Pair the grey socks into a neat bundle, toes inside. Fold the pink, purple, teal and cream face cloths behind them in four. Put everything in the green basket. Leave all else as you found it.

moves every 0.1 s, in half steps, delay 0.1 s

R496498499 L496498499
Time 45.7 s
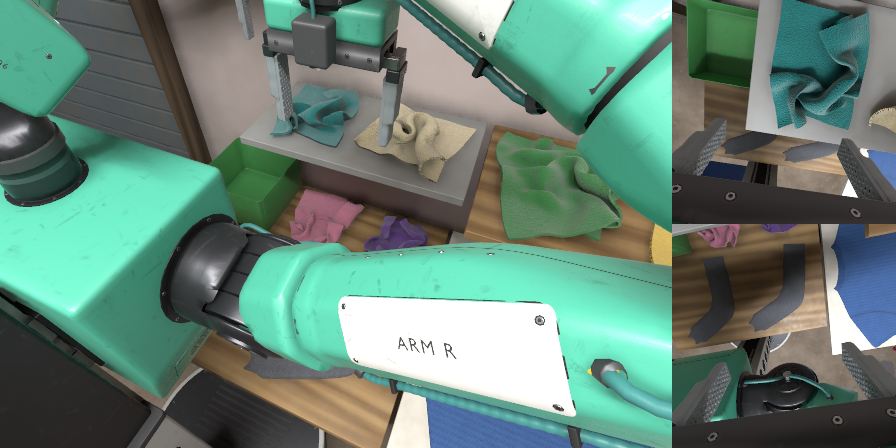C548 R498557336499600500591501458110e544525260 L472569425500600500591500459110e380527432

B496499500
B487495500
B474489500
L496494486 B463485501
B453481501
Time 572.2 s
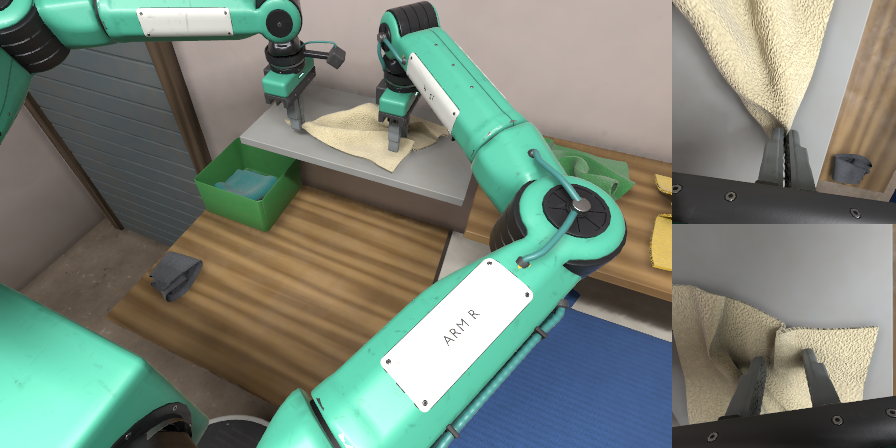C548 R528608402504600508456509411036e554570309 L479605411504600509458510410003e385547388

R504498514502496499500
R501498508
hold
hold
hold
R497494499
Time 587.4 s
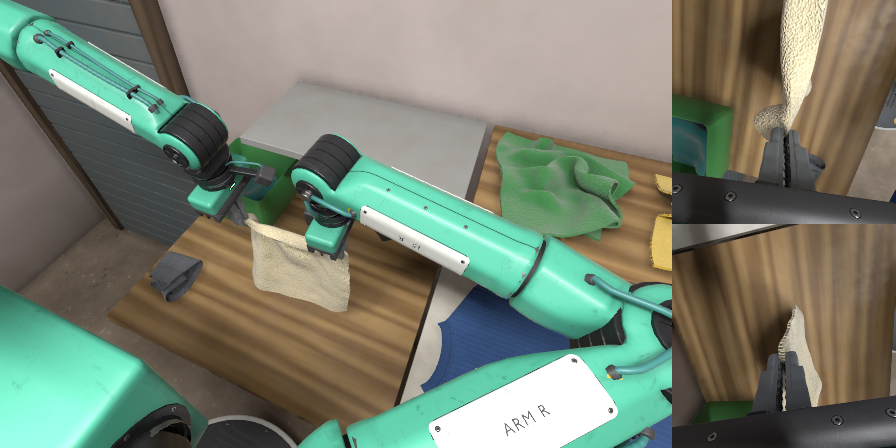C548 R499626346507599515460516410005e570579282 L453628367507598516459517410003e367543389

hold
hold
hold
hold
hold
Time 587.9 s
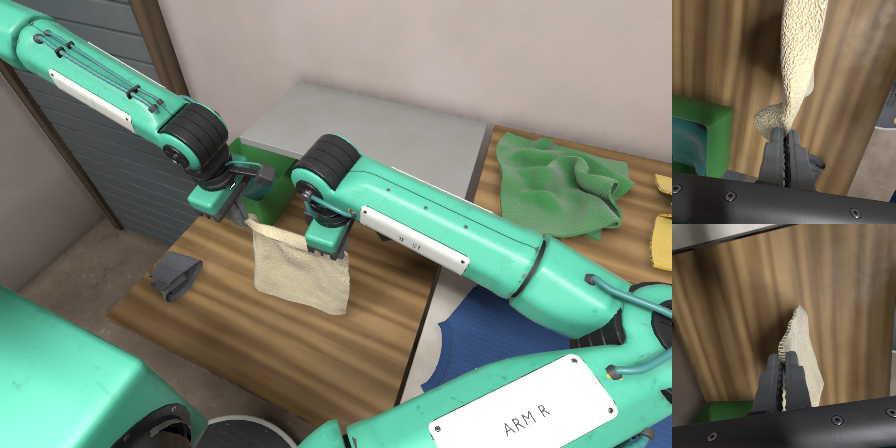C548 R499626346507599515460516410005e570579282 L453628367507598516459517410003e367543389

hold
hold
hold
hold
hold
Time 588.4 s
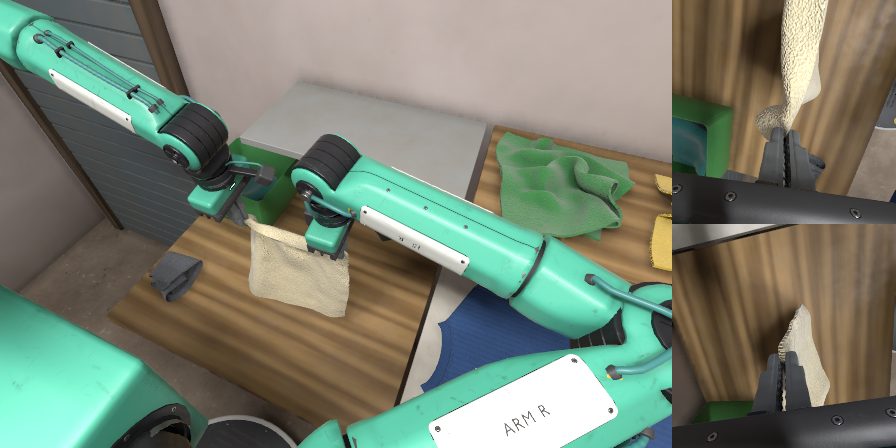C548 R499626346507599515460516410005e570579282 L453628367507598516459517410003e367543389

hold
hold
hold
hold
hold
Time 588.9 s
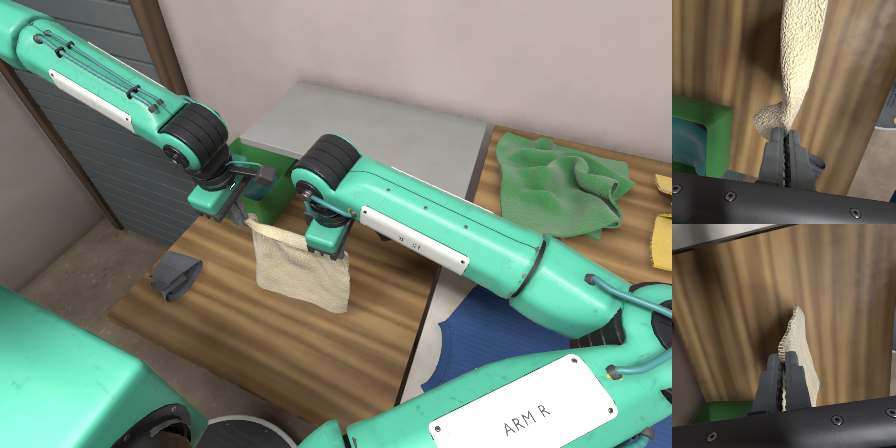C548 R499626346507599515460516410005e570579282 L453628367507598516459517410003e367543389

hold
hold
hold
hold
hold
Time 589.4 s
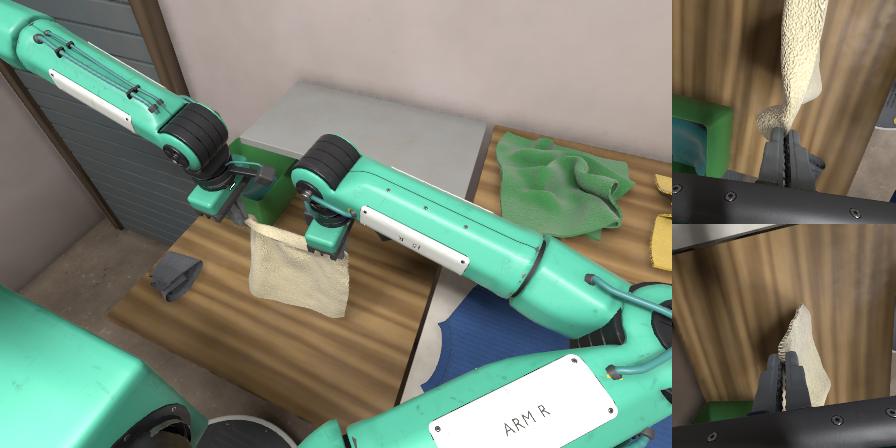C548 R499626346507599515460516410005e570579282 L453628367507598516459517410003e367543389

hold
hold
hold
hold
hold
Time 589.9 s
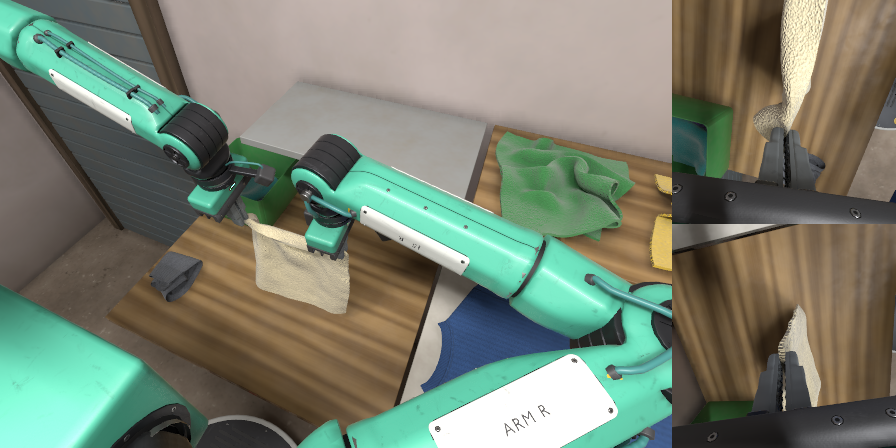C548 R499626346507599515460516410005e570579282 L453628367507598516459517410003e367543389

hold
hold
hold
hold
hold
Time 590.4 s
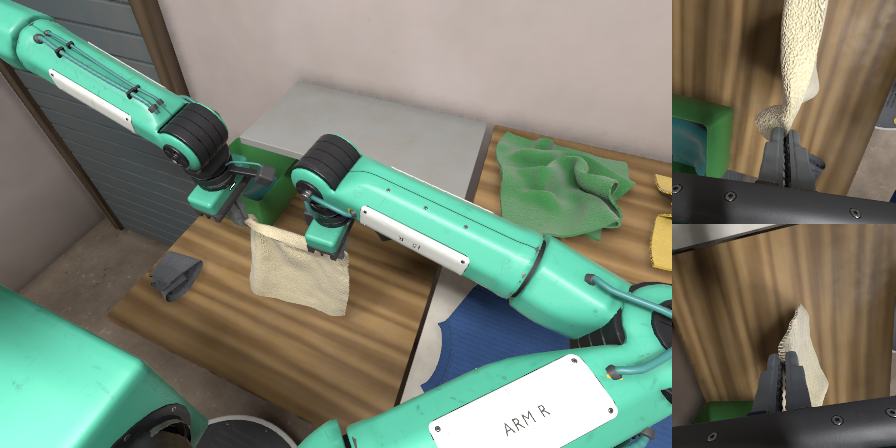C548 R499626346507599515460516410005e570579282 L453628367507598516459517410003e367543389

hold
hold
hold
hold
hold
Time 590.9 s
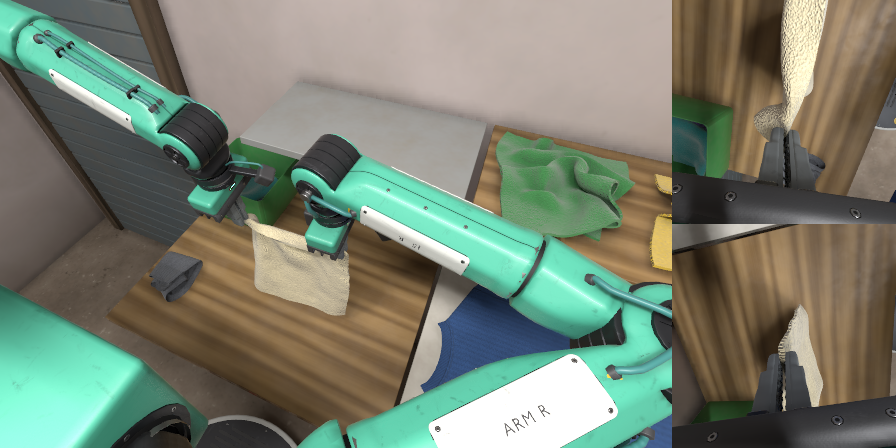C548 R499626346507599515460516410005e570579282 L453628367507598516459517410003e367543389

hold
hold
hold
hold
hold
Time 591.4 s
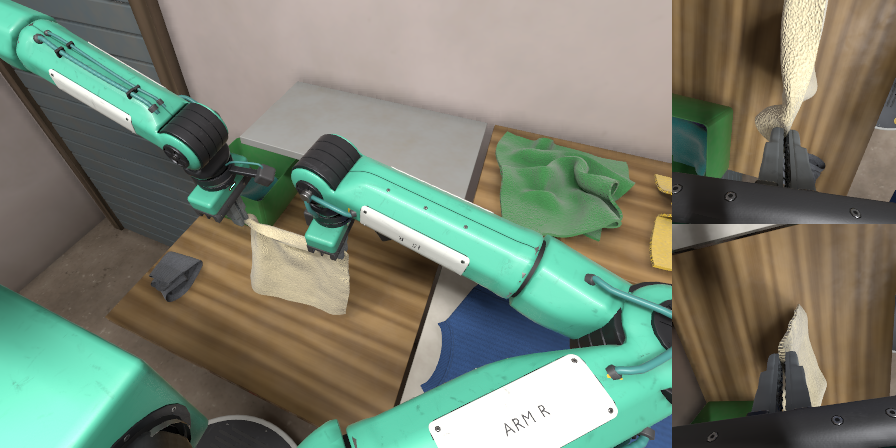C548 R499626346507599515460516410005e570579282 L453628367507598516459517410003e367543389

hold
hold
hold
hold
hold
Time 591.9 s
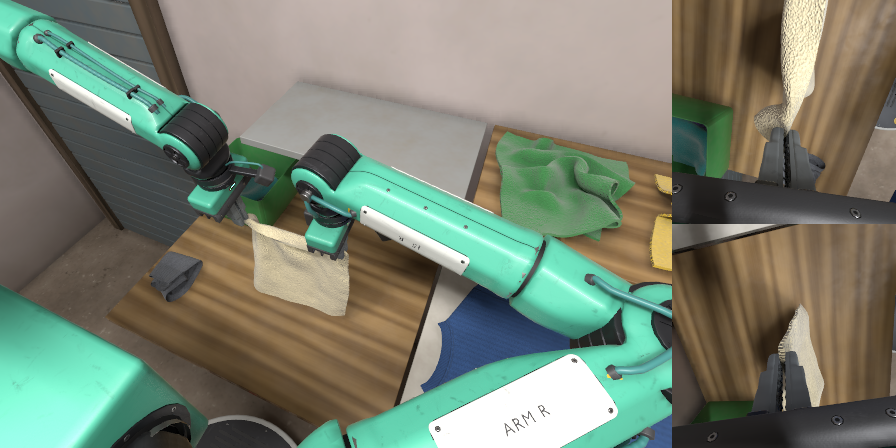C548 R499626346507599515460516410005e570579282 L453628367507598516459517410003e367543389

L498500501
R500498504504500498500 L501500506504500498500e501496497
R506498513507500497500 L503498512505500498500
R512498526511500495500e500494500 L511498524511500495500
R517498538516500493500 L515500537516500491500
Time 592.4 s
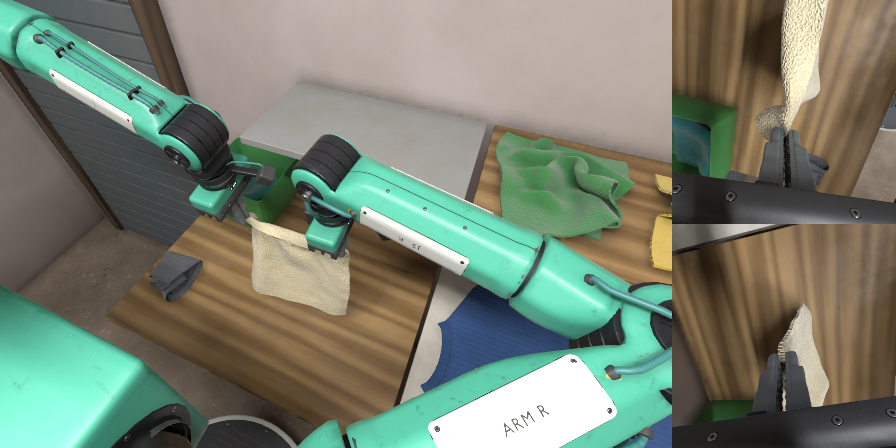C548 R500626347508598517460519410005e570580282 L454628368508598518459519411003e367542388

R522500549520500491500 L520502548519500489500
R524502557522500490500 L524504557522498490500
R529508564522500490500 L527508565520498491500e514506502
R528516562520500491500 L527516565518500492500e513512505
R519530542514500492500 L519530542513500494500e515520509
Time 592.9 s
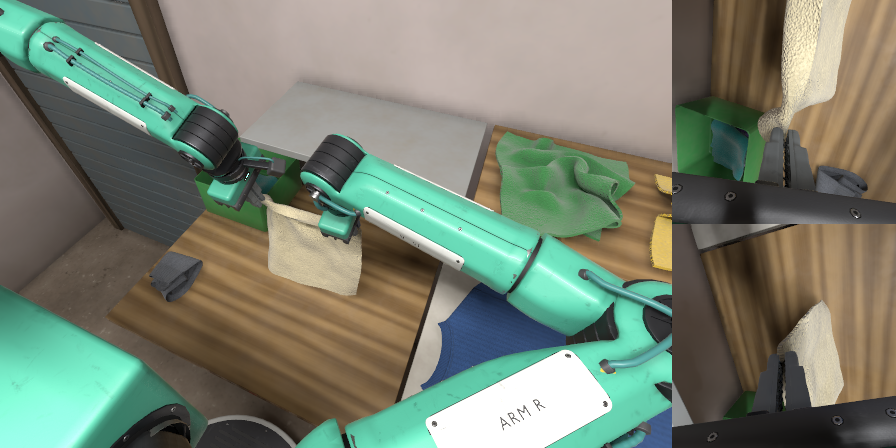C548 R506627362515593533462537415004e569580283 L460629383515593534462537415003e369542389

R506544513 L504544514507500497500e518524510
R487552477498500501500 L487552477497500499500
R473556446492500506500 L475556445490500502500
R466552430487500506500 L466552430485500507500
R464548426484500507500 L464548426484500507500e512524508
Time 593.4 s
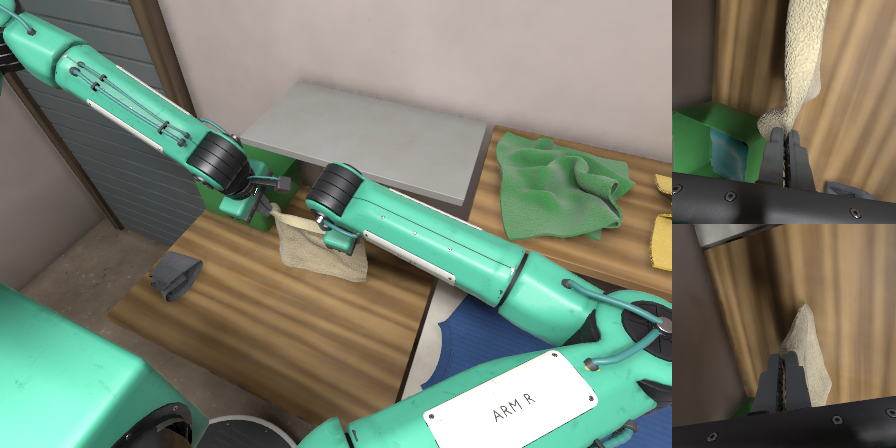C548 R506640362516592536462539416004e570587283 L460642383517592536463540416003e373549391

R464548426482500508500e502516495 L465548428484500507500e514522507
R465548428482500508500 L465550428482500508500
R466550430482500508500 L467550427482500508500
R466550430482500508500 L468548429482502508500
R466550430482500508500 L467548432482502508500
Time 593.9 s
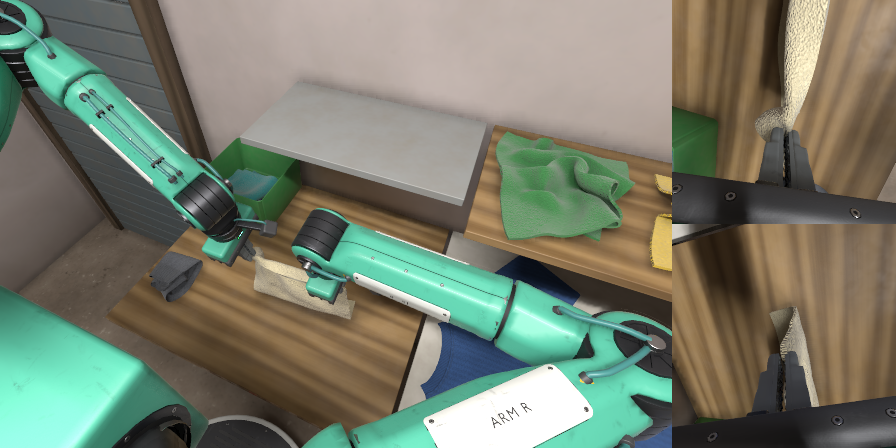C548 R498654342510597521460523411005e571593281 L451656363510597521461523411003e377556393

R466550430484500507500 L467550432484500507500e521540508
R467548432485500507500 L467550432485500507500e525540506
R467550432485500507500 L469550431485500507500e525546506
R471546441487500506500 L472544438487500506500e519546507
R475538450489500505500 L476536452489500505500e518540501
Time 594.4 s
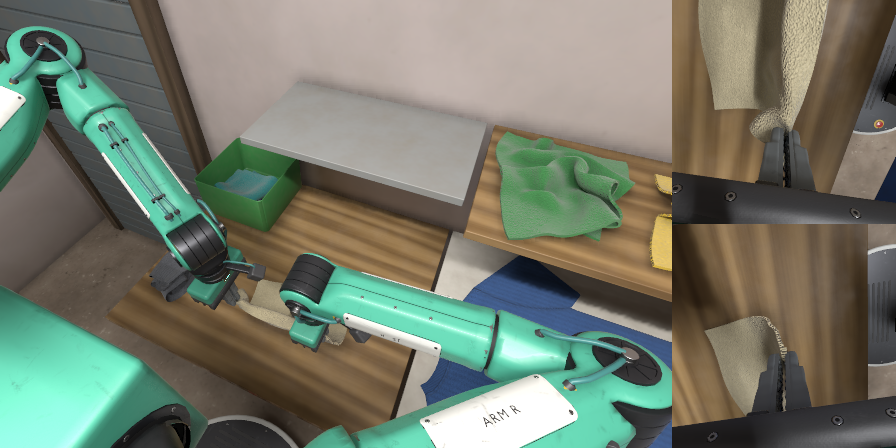C548 R489668324503600507459507409004e570602279 L443670345503600506459507409003e383567395

R482524464493500503500 L482526466493500503500
R488514479496500502500 L488516479496500502500
R493506490 L492506488498500501500
R496500495498500501500
hold
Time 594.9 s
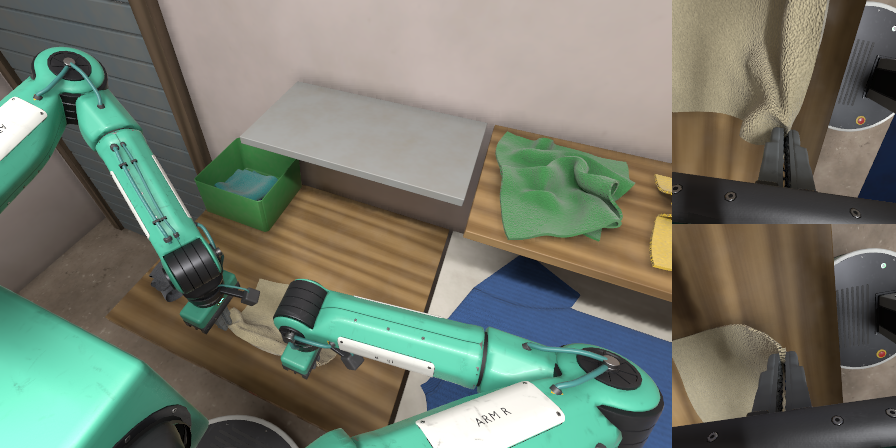C548 R485675315500600501459501409004e570607278 L439676336500600501459501409003e386574396

hold
hold
R502500504498500501500 L499498503498500501500
R503502507496498502500 L502498504496498502500
R507504515493498503500 L504500509492498501500
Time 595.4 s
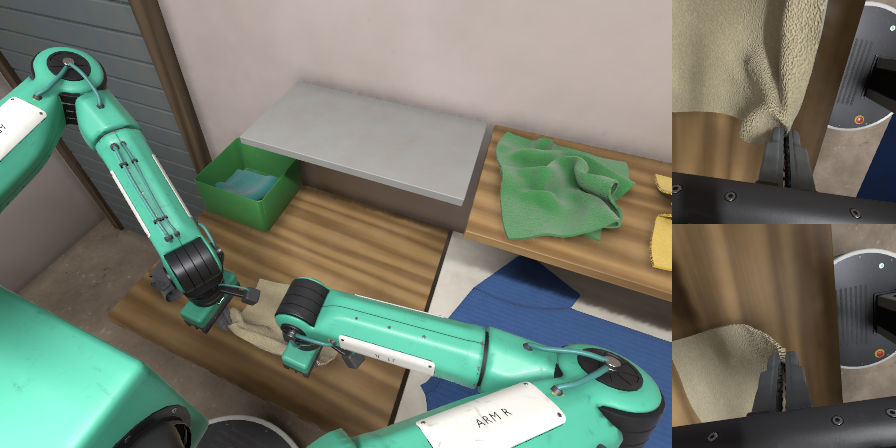C548 R486675316499600499459499409004e570607278 L439676337500600500459500409003e386574396

R513506523490496502500e500488509 L507500515488498503500
R515506528488496503500 L509500520486496504500
R514508531487496506500 L509502520487494506500
R515510533485494507500 L510502522487494506500
R517510532486494504500 L512500525487496506500
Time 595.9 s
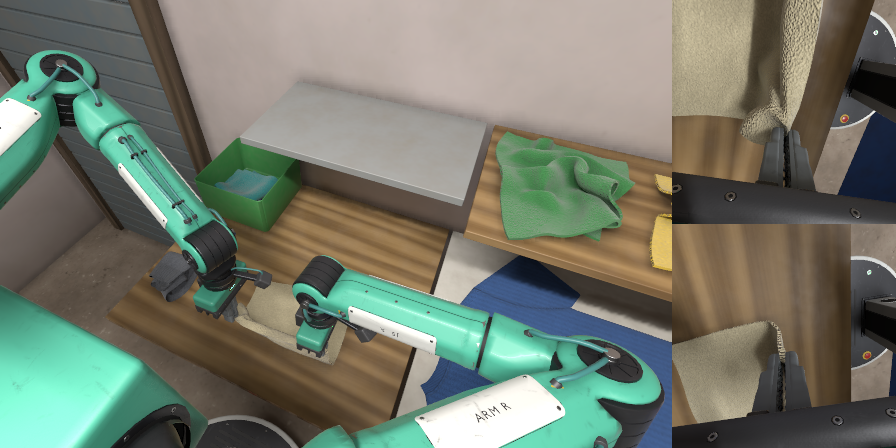C548 R490677323495599489462488408004e569605280 L442677341496599489463488408003e381576397

R517510532486496504500 L511502528485496505500
R515512533485498507500 L511504528485496505500
R513512534485498507500 L511506530485498505500e488520503
R514510531485498505500 L512508532485500505500
R514510531485500505500 L513512534485500507500
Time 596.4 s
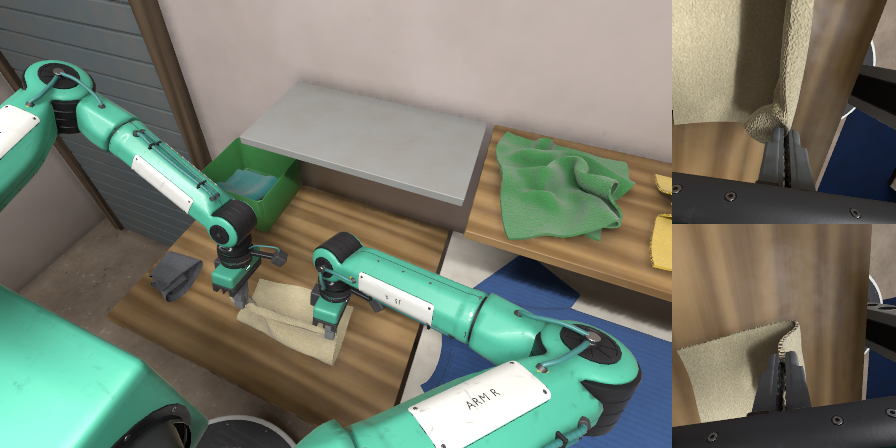C548 R494681333491596475467473410004e567606285 L446678350491596475466473410003e377580398

R511512530485500505500 L512514536485500507500
R511512530485500505500 L511514534485500505500
R511512528485500505500 L511514534485500505500
R511514528485500505500 L510518533485500505500
R511516528485500505500 L510518531485500505500e512532497
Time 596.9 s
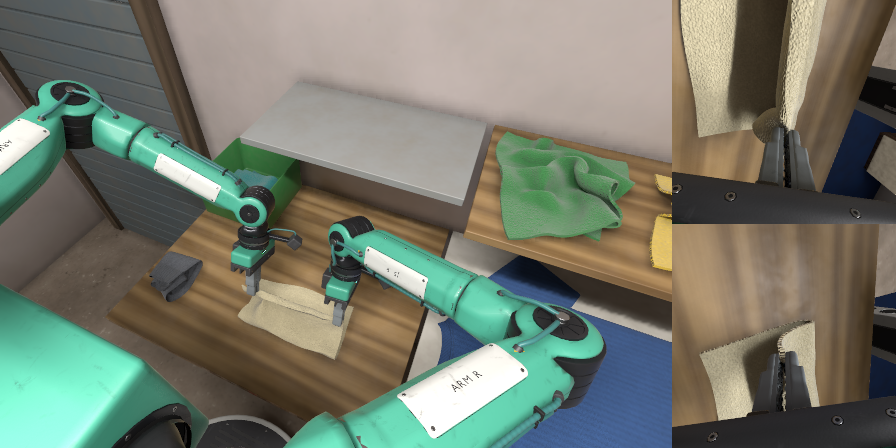C548 R498684342486591461468458415004e563609293 L449683360486591460468458415003e376589399

R510516526485500505500 L510520531485500507500e520528495
R509516525485500505500 L510522531485500507500
R508518523485500505500 L508524527485500505500
R507518521485500505500 L507524525485500505500
R506518517488500503500 L507526521489500505500
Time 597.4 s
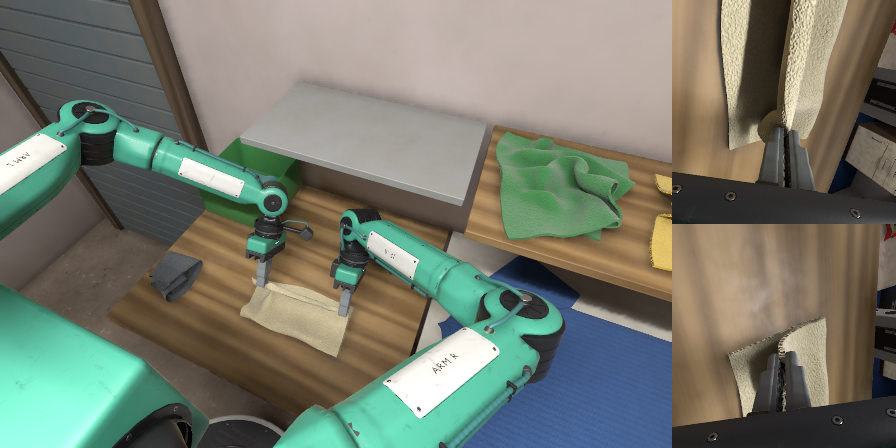C548 R500689349481583448471444422004e557613301 L452689368481583447471444422003e380599398

R506516513490500502500 L505524515491500504500
R503512507495500502500 L501518508495500502500
R502508504496500502500 L500510504
L501502502500500500500
hold
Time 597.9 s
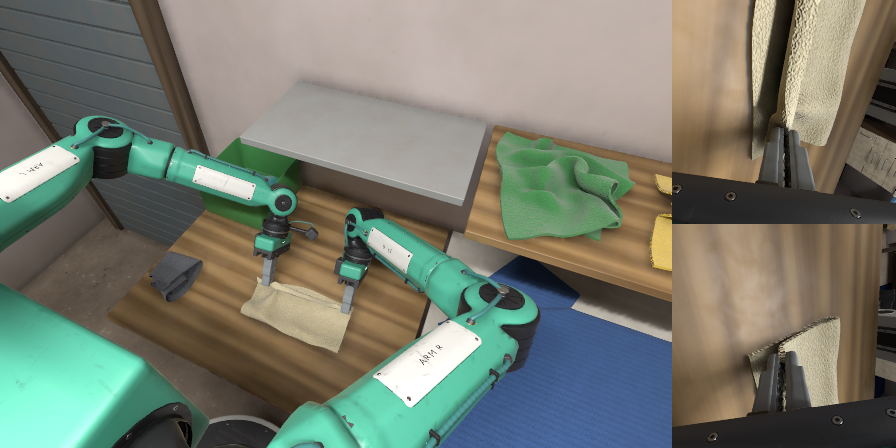C548 R502693353479579442473438426004e553616305 L454694372479579442473439426003e383606396

hold
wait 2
L497498499498500501500
R500498500
hold
R499498498
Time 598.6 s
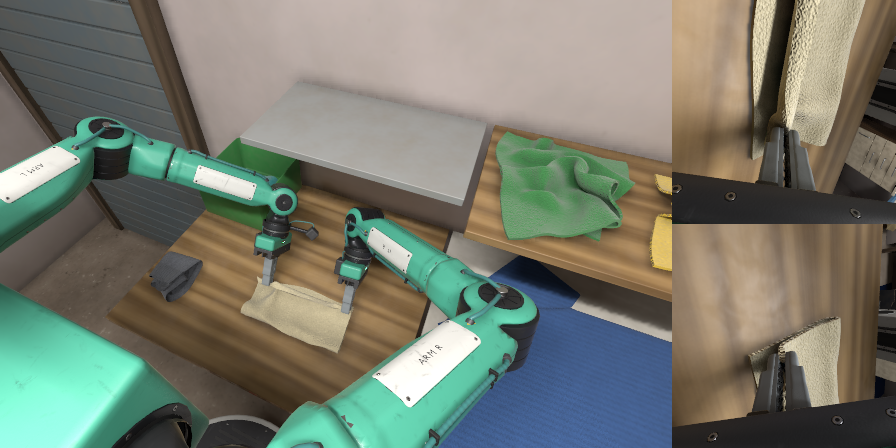C548 R502693353479579442473438426004e553616306 L454694372479578442473438426003e384606396

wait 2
R498496496 L498496496502500499500
R498492495502500499500 L497490493504500498500
R496484491505498498500 L495482489505500498500
R492478486509498496500 L493476485507498497500
R490474483511498495500e516476486 L492472482512498497500e488466508
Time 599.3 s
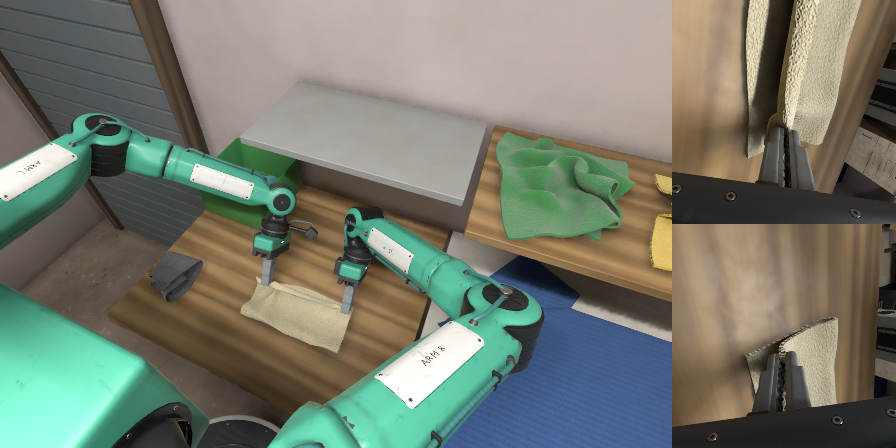C548 R502692352480580444473440425004e554615304 L453693371480580444472440425003e382604396

R491472480512498497500 L490468478514498496500e490462507
R491472480512498497500 L490468474514498496500e487466506
R488474479514496496500 L490474474514498496500e483466506
R488476479513498494500 L488476474513498494500e491466504
R489478476513500494500 L487476471513498494500e488468503
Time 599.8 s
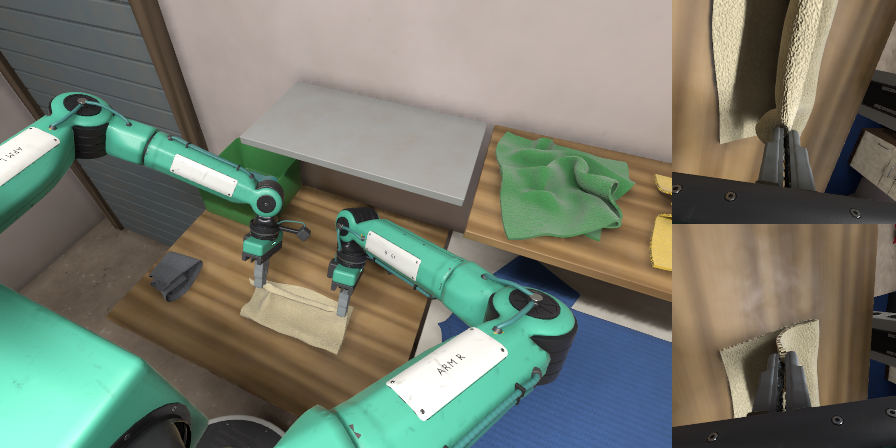C548 R499685346484587453472451418004e560609299 L451685365484587454472451417003e378594398

R488476474514500496500 L488478468515500495500
R488476473515498495500 L487480466517500494500
R489480472514500496500 L486482465517500494500
R489482472514500496500 L486484465517500494500
R489488472514500496500 L487490466515500495500
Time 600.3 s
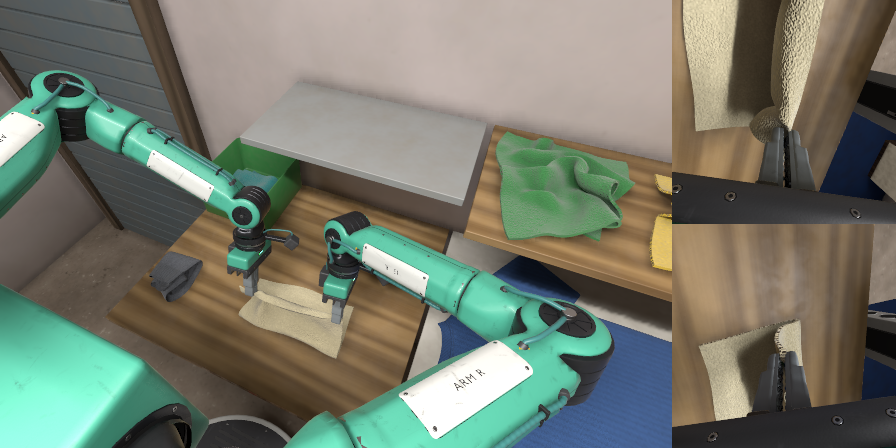C548 R497679340489593465470463412004e564605292 L448680356489594467470466411003e376584399

R489492472515500495500 L484494465515500495500
R488496473514500496500 L484496465517500494500
R488498473511500495500 L487500466517500494500e524476494
R488498473511500495500 L487504466517500494500e528474494
R488498474512500497500 L487506466517500494500
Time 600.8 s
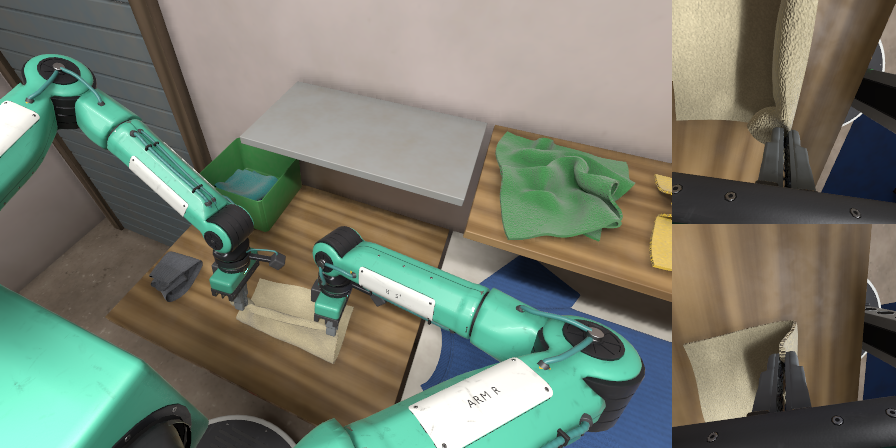C548 R494678332493597477469476408004e567604285 L445678347494598483469482407003e379577398

R487500475512500497500 L484510465519500494500
R487502475512500497500 L484512465519500494500
R488500479509500496500 L487514471515500495500
R492500482507500497500 L490512474512500497500
R494500487505498498500 L492510482510500498500
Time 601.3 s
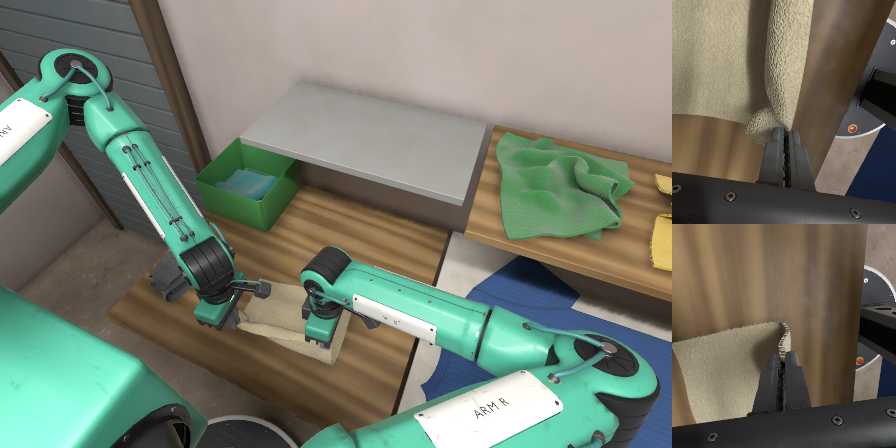C548 R491678326496599487468486406004e569605281 L442681338500600499468499405003e389575395

R494500492504500498500 L493506490
R496498495 L496502495504500498500
hold
hold
hold
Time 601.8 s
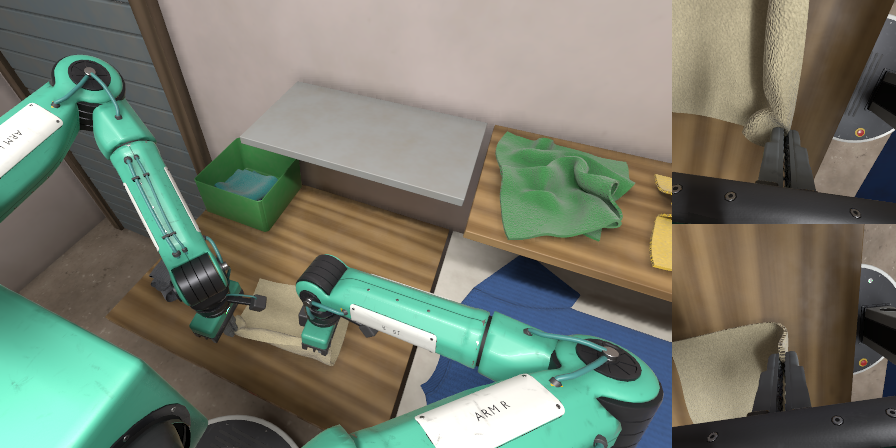C548 R491678324497599490468489406004e569605280 L441683336501600504468504405003e393577394

R498498501 L498500501498500501500
R499498503500500500500 L500500504496500502500
R500500504496500502500 L500502511492500501500
R501500508495498502500 L502504514486500504500
R504500514495498502500 L506504519483500506500
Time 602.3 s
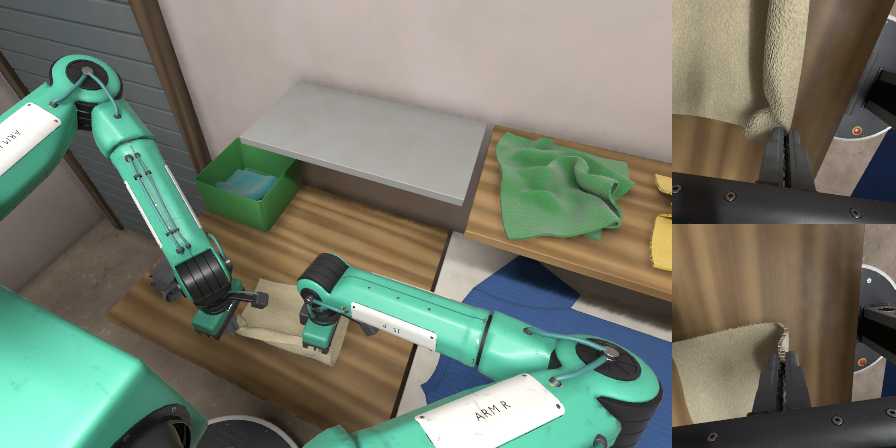C548 R491678324496599488468487406004e569605280 L442683337500600500468500405003e391577395

R506502517492500501500 L508504523482500504500
R506504517490500502500 L509506525480500505500
R506504519491500504500 L507506525481500506500e475518507
R508506523488500503500e492498521 L508504527481500506500e477516504
R512506525486500504500e490496526 L508504527481500506500
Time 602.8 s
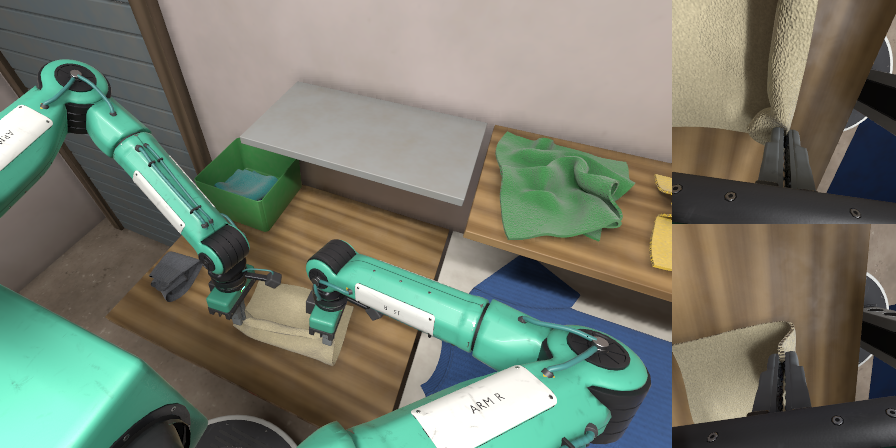C548 R493679329493598480469479407004e568605283 L444685344494598483469482407003e383580397

R511508528485500505500 L509504529481500506500
R510512531485500505500 L510504531483500506500
R512514532485500505500 L510504531483500506500
R512514532483500506500 L508504532483500506500
R512514532483500506500 L509506529483500506500
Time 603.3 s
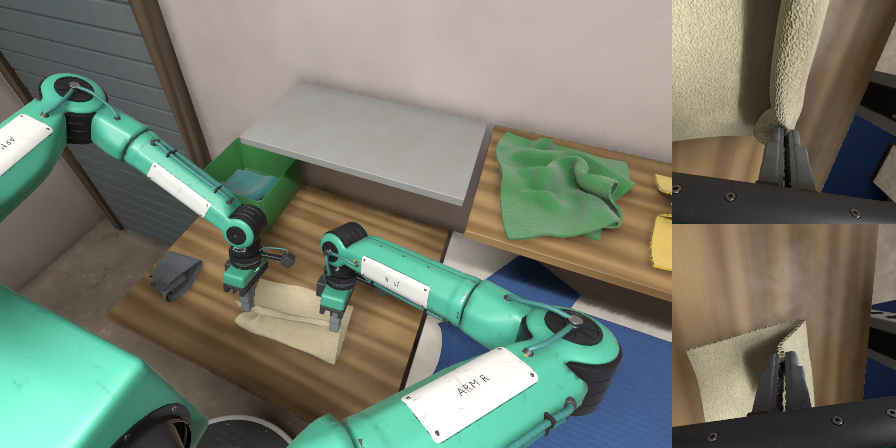C548 R496683338489593466471464411004e565606291 L447687352488593466470464412003e378587398

R510514531485500505500 L509508529483500506500
R509514529484500503500 L509508529483500506500
R509516529484500503500 L509510529485500505500e507528497
R509518529485500505500 L508512527485500505500e515526495
R509520525485500505500 L507514525485500505500
